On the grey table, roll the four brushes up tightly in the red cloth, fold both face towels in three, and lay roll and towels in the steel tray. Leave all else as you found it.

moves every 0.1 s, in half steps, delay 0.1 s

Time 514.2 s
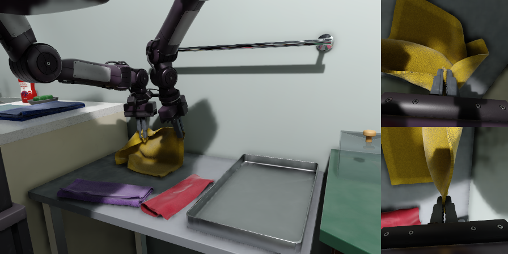C514 R491570486519595526541469586003e511459417 L455576507503600505402502520005e407503427

R504512507 L511526514509500496500
R504516509 L511530514511500495500
R504514509e476526493 L509526512511500495500
R505508505e482524494 L508520508511500494535
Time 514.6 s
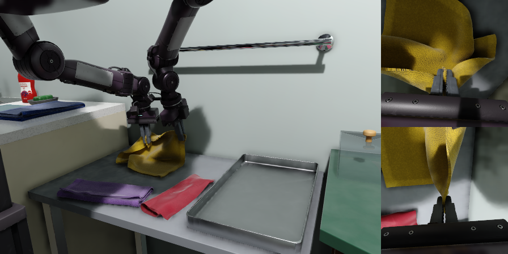C514 R492573489519595525541469586003e506462417 L458582511506599512402503520005e408501430

R504504499 L503510503
L498502498
L496496499
L494496499
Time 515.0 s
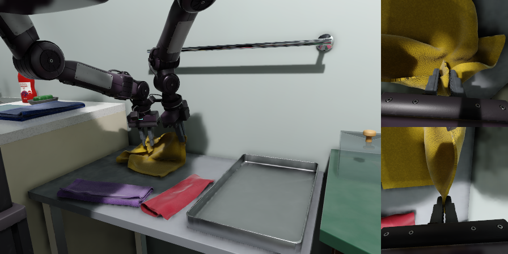C514 R492574489519595525541469586003e505465416 L458584512508598515402505520027e408501430

L492496502
L494494501
L495482497
L494470493
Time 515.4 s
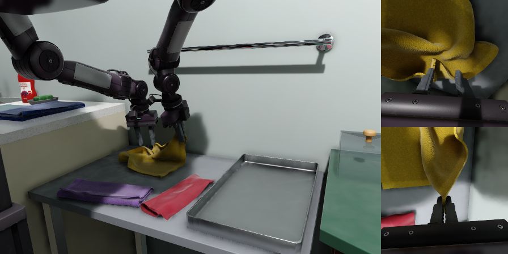C514 R492574490519595525541469586003e505465416 L456584513508598515402505520040e407501430

L492456492
L489450488
L489452488
L489462486500502500495
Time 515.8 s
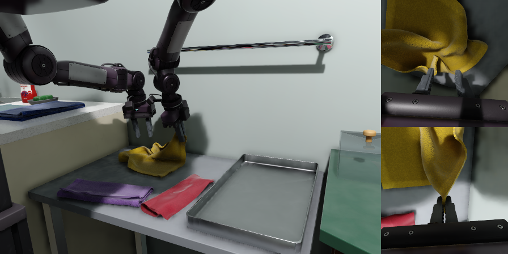C514 R492574490519595525541469586003e505465416 L454574511508598515402505520040e405504426

L486474485498504502500
R501498496 L482484482497504503500
L477490480497504503495
L475492479497506503500
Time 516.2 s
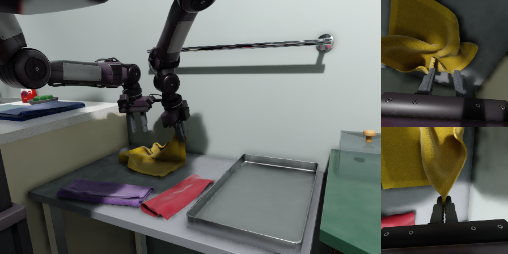C514 R492574489519595525541469586003e505465416 L451569508508599514403504523030e402506422

L470492474497506503495
L465492473497506503500
L463496469497506503495
L465498471497506503500
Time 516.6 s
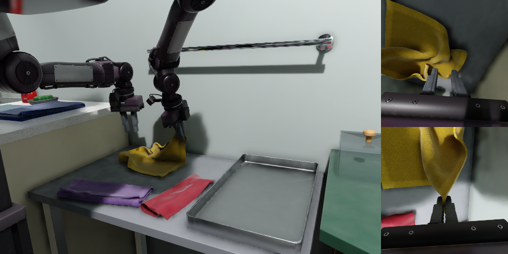C514 R492574489519595525541469586003e505465416 L444568503506599511404503527020e399507417

L477498480
L492498492498500502500
hold
L502498500
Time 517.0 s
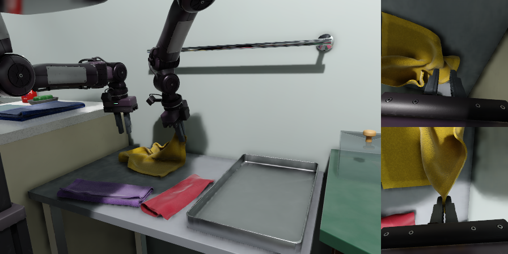C514 R492574489519595525541469586003e505465416 L440568500505599509404502529020e397509413

hold
hold
R501496494
R501496494
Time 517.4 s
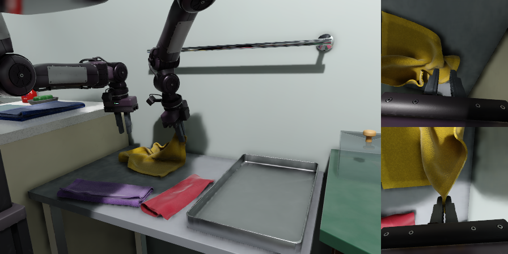C514 R492574489519595525541469586003e505465416 L440568500505599509404502529020e397509414

hold
hold
L504498499500500498504
L514504509500502492500
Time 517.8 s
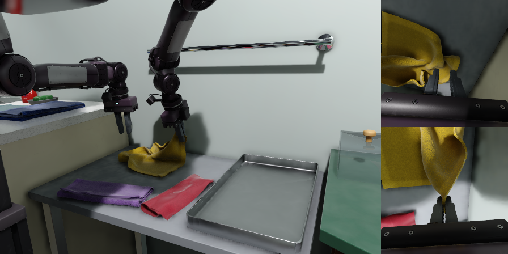C514 R492574489519595525541469586003e505465416 L440568500505599509404502529020e397509414

L527512519499504486500
L533516521498504482500
L533516521498504480500
L531516518498504480500
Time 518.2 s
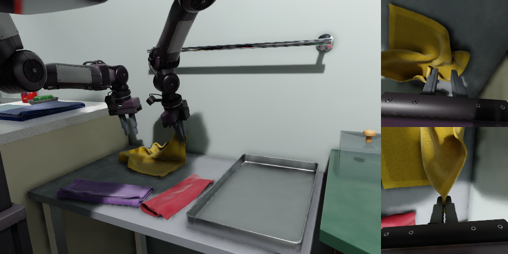C514 R492574489519595525541469586003e505465416 L445571504516598507406513531024e402507416

L528514516498504482500
L526514515498504482500
L525516513498504480500
R501498496 L523518511498504482500
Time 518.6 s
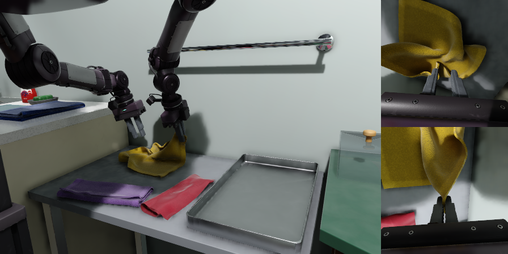C514 R492574489519595525541469586003e505465416 L451575509530595504410527533024e409505421

L521518510498504482500
L520516506498504482500
L517516502498504482500
L516518500497502488500
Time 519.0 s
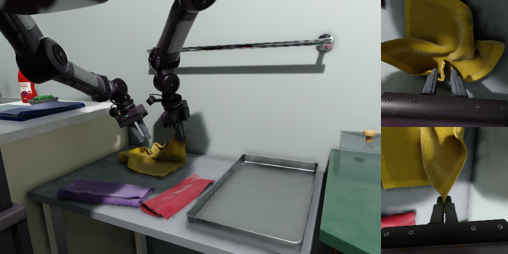C514 R492574489519595525541469586003e505465416 L456580511543590501416540536024e412501427

L514518499
L512518499
L514520497
L514518497
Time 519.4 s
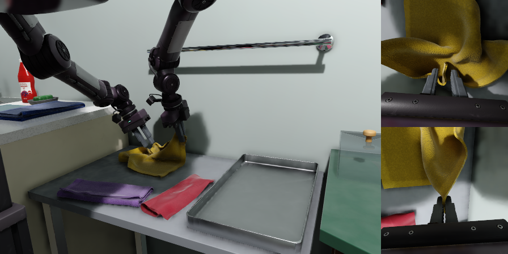C514 R492574489519595525541469586003e505465416 L459585511547588500417544536024e412499432

L510520498
L509520496
L507518494
L505510495
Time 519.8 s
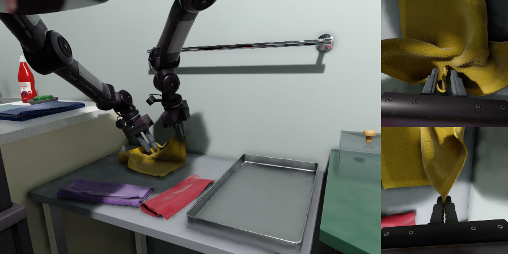C514 R492574489519595525541469586003e505465416 L462590511547589500417544536024e412497436

hold
hold
hold
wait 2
L499494494
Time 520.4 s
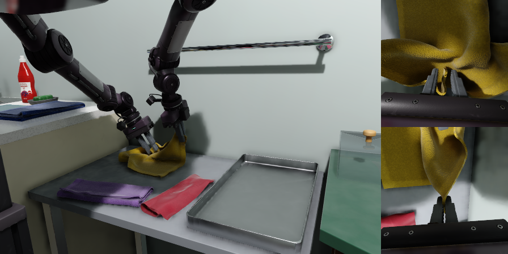C514 R492574489519595525541469586003e505465416 L462591511547589500417543536024e411496438

hold
L501494494
hold
hold
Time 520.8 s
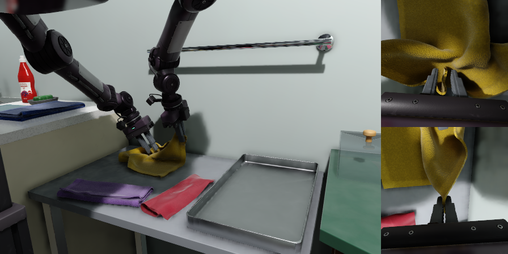C514 R492574489519595525541469586003e505465416 L462590511547589500417543536024e411496437

L499500496
L499502496500500502495
L499500496
hold
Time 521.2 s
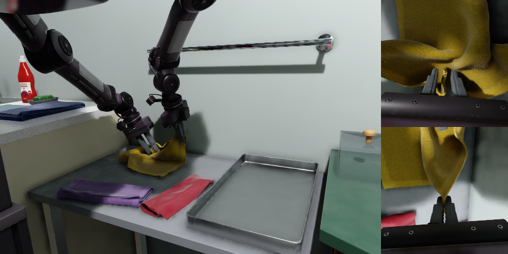C514 R492574489519595525541469586003e505465416 L462591511546589500417543536024e411496437

hold
L501496496500500500495
hold
L499496496500500500495
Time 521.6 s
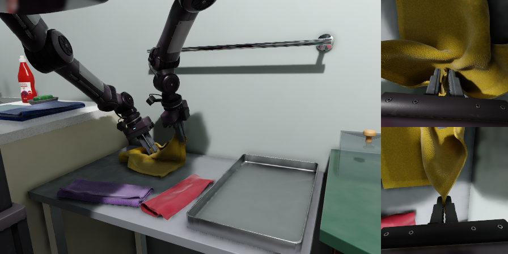C514 R492574489519595525541469586003e505465416 L462591511546589500417543536015e411496437

hold
L499496496502500500497
hold
L501496494500500500497
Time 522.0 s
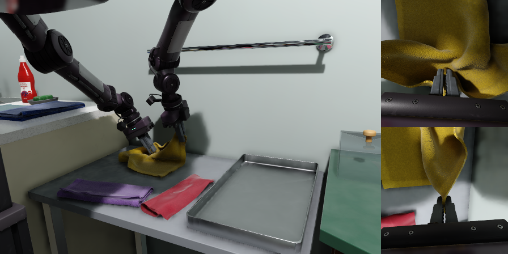C514 R492574489519595525541469586003e505465416 L462591511546589501417543536005e411496437

hold
hold
hold
hold
L499496496500500500504
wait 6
R501496496 L496486499509512504500
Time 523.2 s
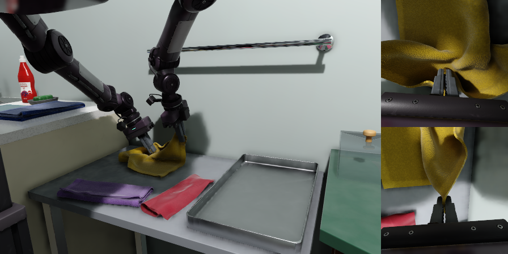C514 R492574489519595525541469586003e505465416 L462591511546589500417543536003e411496437

R501494496 L490474500518524508500
R501490494500500502500 L489468498521528510500
R501490494 L489468498519530510500
R501488494 L489468498519530512500
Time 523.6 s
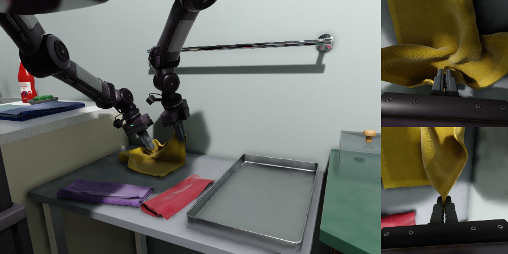C514 R492573489518595525541469586003e507464416 L460587512542591503421534551003e410499432

R499486494 L487468499519528512500
R501484494 L487466499521528510500
R501484494 L485464497521528510500
R500482492 L485464495519530510500
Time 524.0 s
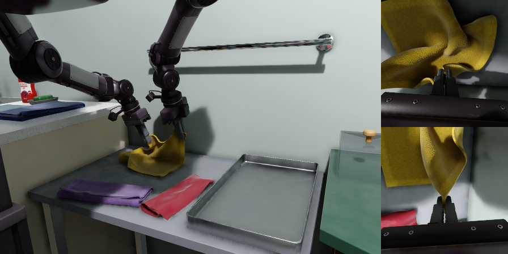C514 R492571488518595526541469586003e509462416 L457580512535593509432519571003e407503427

R498480490502500500500 L484464493517530511500
R497476488504500499500 L482464492517530511500
R497474486 L481462488519530510500
R497470484502500500500 L478460484519528510500
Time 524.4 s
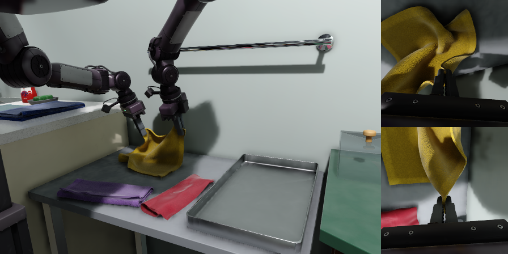C514 R492567487519594527541468585003e513460416 L454573511530594514449503586003e401505423

R497468484503500497500 L478458482517528511500
R494466483 L479458480517530511500
R494466481504500499500 L479460480517530511500
R494466481504500499500 L479460478517530511500
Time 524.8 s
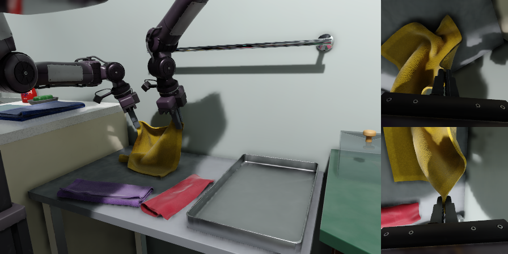C514 R490561485520594529540465585003e518456415 L450565508527594520467489594003e395508418

R494466481503500497500 L479458478517528511500
R493464479e509478502 L481458478515524511500
R493464477503500497500 L480458476514522509500e477502491
R491464475503500497500 L480458476512522510500
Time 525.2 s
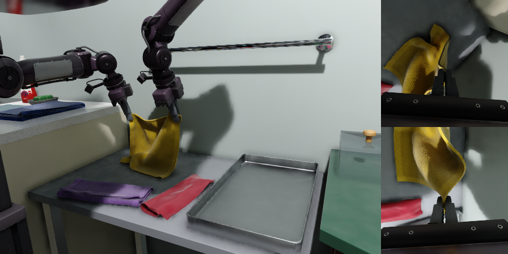C514 R489553480521593531540463584003e522451415 L444555503524593527491474596003e389509413

R488464472503500497500 L480460474512522510500
R489464470503500497500 L479458472512520510500
R487462468503500497500 L479458470512520510500
R486460466503500497500 L481458467512520510500
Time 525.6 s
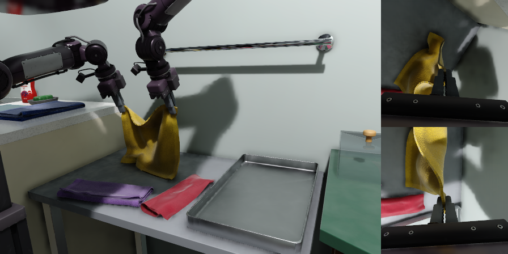C514 R486545475523591534539459583003e525447414 L439546498522592533509465593003e385510409

R486460464503500497500 L479456468512520510500
R484460465503500497500 L478456466512520510500
R482460463503500497500e493466508 L480458463512522510500e547502453
R481458461503500497500e484444512 L479458462512522510500e557500441
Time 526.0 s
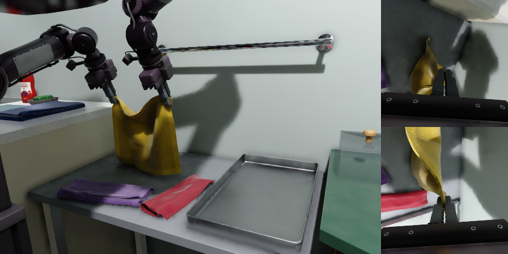C514 R483537468525590537538456582003e527444414 L435537491521590538526457587003e388510402

R483460461503500497500e480438513 L480458463510518508500e553496443
R490474474e487462507 L487472476508510507500e526494470
Re494488501 Le503500495
hold
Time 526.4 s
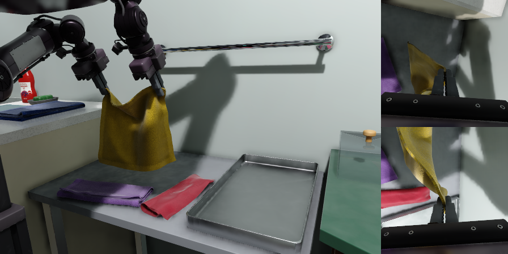C514 R479529461526588539537454581003e523433416 L431529484521588542539453579003e398510390

hold
hold
R501498494502500500500
hold
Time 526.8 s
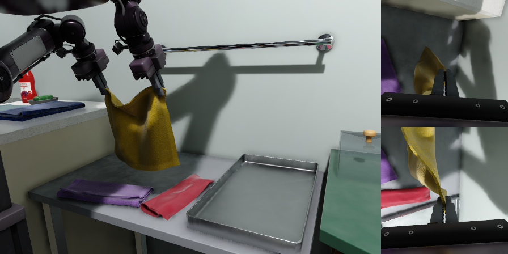C514 R479529461526589538537454581003e523433416 L431529485521588542539453579003e398510390

hold
hold
R500500500
hold
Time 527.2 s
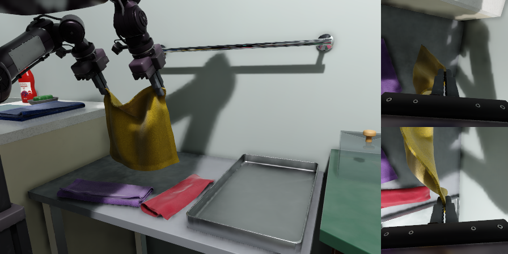C514 R479529461526588539537454580003e523433416 L431529485521588542539453579003e397510390

hold
hold
hold
hold
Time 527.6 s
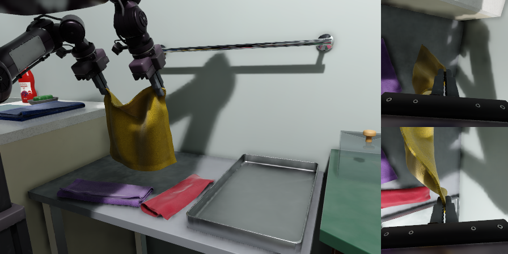C514 R479529461526588539537454580003e523433416 L431529485521588542539453579003e397510390

hold
L502498498500502500500
hold
hold
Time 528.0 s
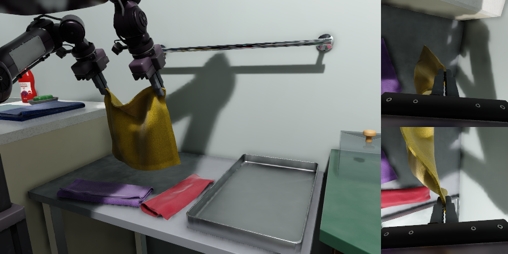C514 R479529461526588539537454580003e523433416 L431529485521588542539453579003e398510390

hold
hold
hold
hold
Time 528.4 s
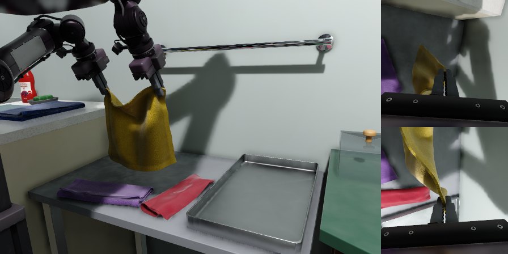C514 R479529461526588539537454580003e523433416 L431529485521588542540453579003e399510390

hold
hold
hold
hold
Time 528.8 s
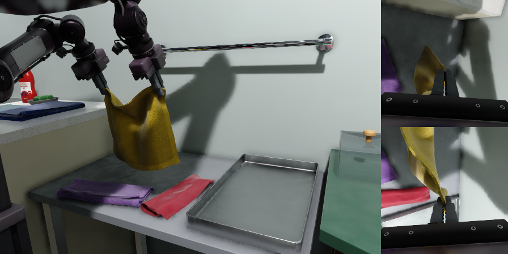C514 R479529461526588539537454580003e523433416 L431529485521588542540453579003e399510390

hold
hold
hold
hold
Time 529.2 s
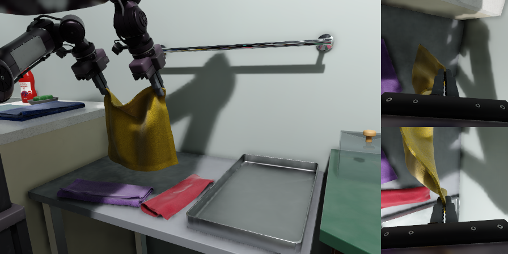C514 R479529461526588539537454580003e523433416 L431529485521588542540453579003e399510390

hold
hold
hold
hold
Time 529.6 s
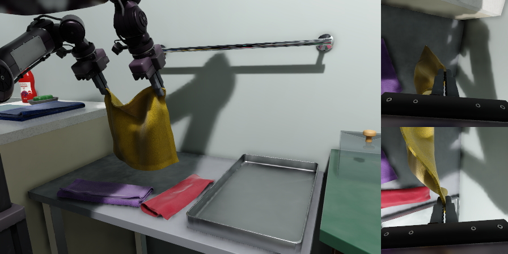C514 R479529461526588539537454580003e523433416 L431529485521588542540453579003e399510390

hold
hold
hold
hold
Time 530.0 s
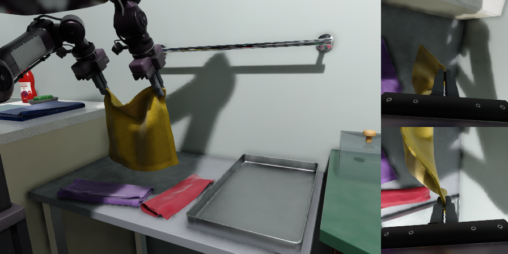C514 R479529461526588539537454580003e523433416 L431529485521588542540453579003e399510390

hold
hold
hold
hold
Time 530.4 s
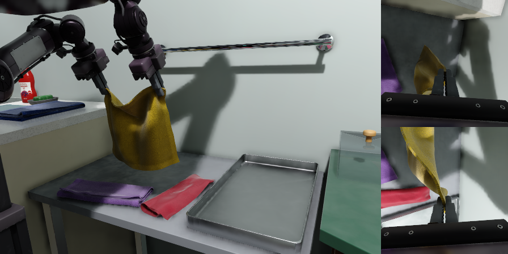C514 R479529461526588539537454580003e523433416 L431529485521588542540453579003e399510390

hold
hold
hold
hold
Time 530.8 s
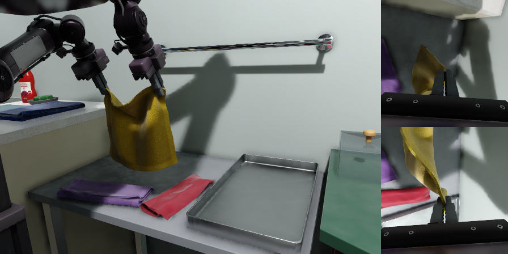C514 R479529461526588539537454580003e523433416 L431529485521588542540453579003e399510390

hold
hold
hold
hold
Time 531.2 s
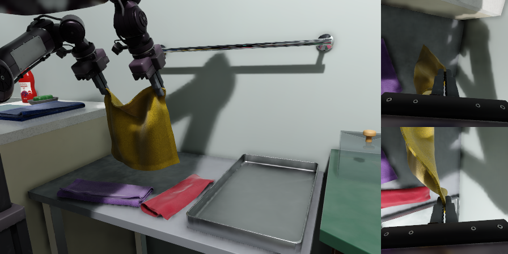C514 R479529461526588539537454580003e523433416 L431529485521588542540453579003e399510390

hold
hold
hold
hold
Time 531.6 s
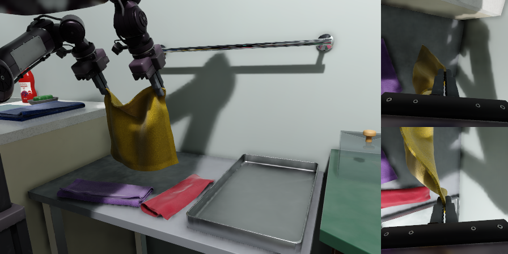C514 R479529461526588539537454580003e523433416 L431529485521588542540453579003e399510390

hold
hold
hold
hold
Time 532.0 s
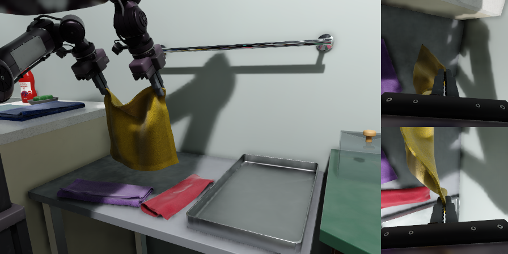C514 R479529461526588539537454580003e523433416 L431529485521588542540453579003e399510390

hold
hold
hold
hold
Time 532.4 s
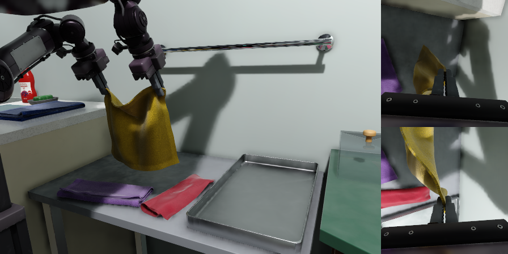C514 R479529461526588539537454580003e523433416 L431529485521588542540453579003e399510390

hold
hold
hold
hold
